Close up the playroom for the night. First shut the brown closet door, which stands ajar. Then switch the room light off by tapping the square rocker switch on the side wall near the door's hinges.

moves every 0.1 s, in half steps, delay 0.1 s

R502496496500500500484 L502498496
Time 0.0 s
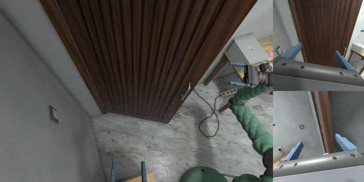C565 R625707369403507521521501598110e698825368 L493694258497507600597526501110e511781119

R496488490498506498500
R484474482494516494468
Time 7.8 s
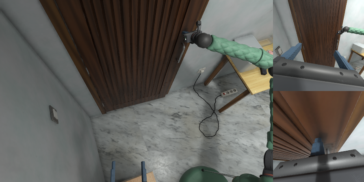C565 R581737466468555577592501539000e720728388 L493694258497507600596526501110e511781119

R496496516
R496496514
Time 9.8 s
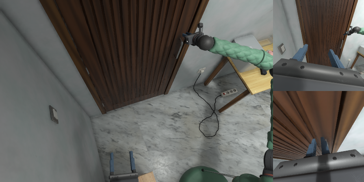C565 R585737458467554577592500539039e726732387 L482700271484509598597522514062e509781128

R527496420500500500540 L433534563498464488500
R525496426500500500540 L435530557498464488486
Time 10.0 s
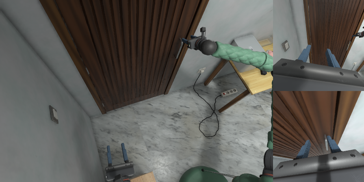C565 R587737449467554577592500539078e729734386 L474704279472511595595518526046e509781135

R521496436500500500524 L439528553498462488500
R515496452 L443528549498462488486
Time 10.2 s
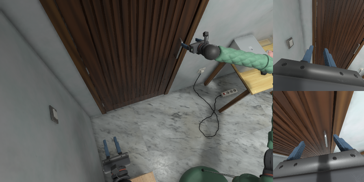C565 R589737443467554577592500539107e731735386 L469707283463513592592515535032e508782139

R510496470 L441528547498462488500
L443526545498464488489
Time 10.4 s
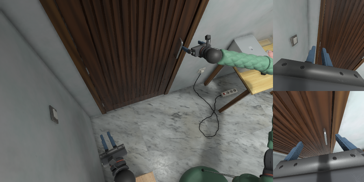C565 R591737438467554577592500539110e732736386 L463710289452515586587511547018e508782147

L441528545496462488500
L441526541496462488495
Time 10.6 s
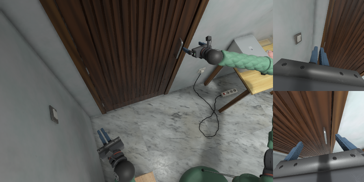C565 R591737437467554577592500539110e733736386 L456714294442518579581508558004e508782155

R502496496 L443524539498464488500
L443524537498464488500
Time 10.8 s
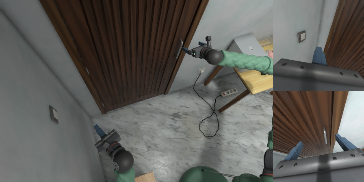C565 R591737437467554577592500539110e733736386 L450717300433523570573506568000e509781163

L439528537498462488500e503456574
Re488486502 L435528539498462488500e497424560
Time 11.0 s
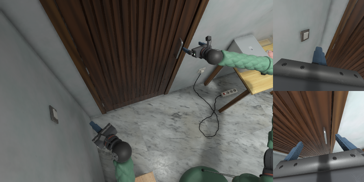C565 R591737437467554577592500539110e733736386 L443720304425526561564503577000e510780171

L429526537498462488500e497404558
L425526537496464488500e503392566
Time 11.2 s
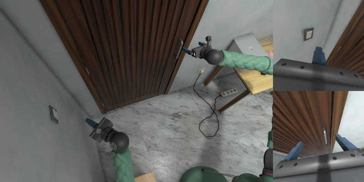C565 R591737437467554577592500539110e733736385 L435724310418531548550501586000e509767179

L417530535496464488500e511384578
Re488496504 L413528533498466488500e523386594
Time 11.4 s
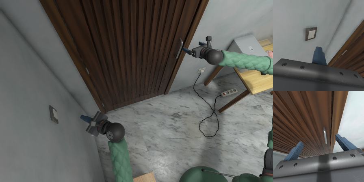C565 R591737437467554577592500539110e733736385 L426728315414535536539501592000e509755185

L412524527498470490500e538394599
Re488490502 L418518519498478492500e544406607
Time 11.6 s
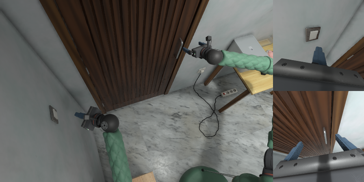C565 R591737437467554577592500539110e733736386 L416731319411539525527500596000e512743194

L434512507500486496500e541434593
R502490494500500500500 L452502501502492498500e539458579
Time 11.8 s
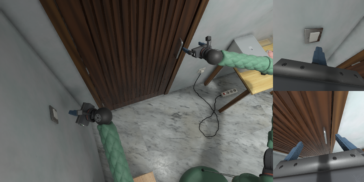C565 R591738437467554577592500539110e733736385 L410734321411541519521501598000e514739198

R502496494 L466500495500496498500e537480567
L478498496e533490563
